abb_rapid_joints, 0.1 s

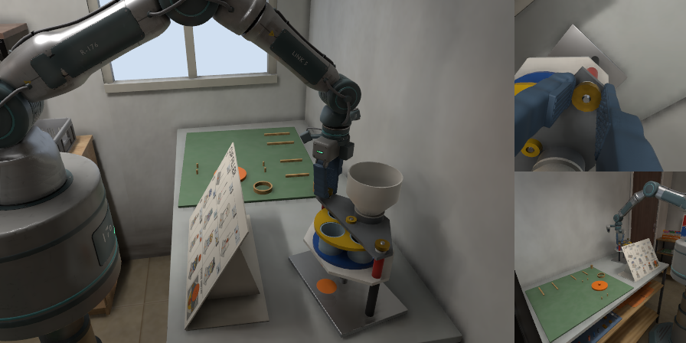R joints -4 58 73 0 50 54, 707 53 219, -1 0 -100, 77 64 0, 27. Torso joints 371. Base. Camera 416 -740 733, 12 87 -49, 99 -14 -1
MoveAbsJ [-4.5,57.5,72.6,0.0,50.0,54.5], vmax, fine, tool0;
g_MoveTo 27.2;
Set_torso [370.8];
Set_base [0.0,0.0,0.0];

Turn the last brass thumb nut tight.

MoveAbsJ [-3.9,57.6,72.5,-0.2,49.4,82.0], vmax, fine, tool0;
g_MoveTo 22.9;
Set_base [0.0,-0.1,0.0];
